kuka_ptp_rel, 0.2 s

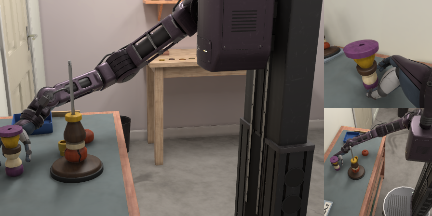R joints 49 18 -57 54 -100 30 -159, 631 0 910, -4 70 -71, 100 5 -1, 60, tips 13 3 105, 20 76 105, 6 76 105, -8 34 55, -18 33 50. Torso joints 770. Base. Camera 477 1033 1359, -22 -93 -30, -97 23 0

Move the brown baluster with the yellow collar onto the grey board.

PTP_REL {A1 0.48, A2 4.55, A3 0.47, A4 5.32, A5 0.94, A6 2.81, A7 1.16}
GRIP(61.8)
SET_thumb({thumb_x 0.0, thumb_y -3.0, thumb_z 0.0})
SET_index({index_x 0.0, index_y 2.9, index_z 0.0})
SET_middle({middle_x 0.0, middle_y 3.0, middle_z 0.0})
